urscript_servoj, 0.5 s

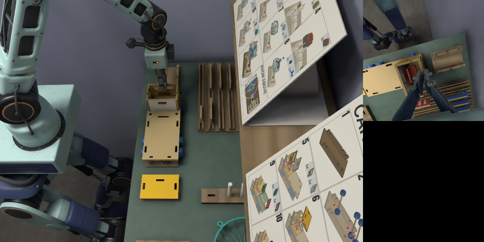R joints -22 24 15 122 -10 35 44, 362 228 105, 0 0 -100, 0 100 0, 5. Torso joints 344. Base. Camera 515 -562 1024, -8 57 -82, 100 3 -7
servoj([-0.3779, 0.4114, 0.2570, 2.1280, -0.1767, 0.6169, 0.7621])
rq_move(247)
set_torso([0.344])
set_base([0.000, 0.000, 0.0000])

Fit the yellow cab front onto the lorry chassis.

rq_move(219)
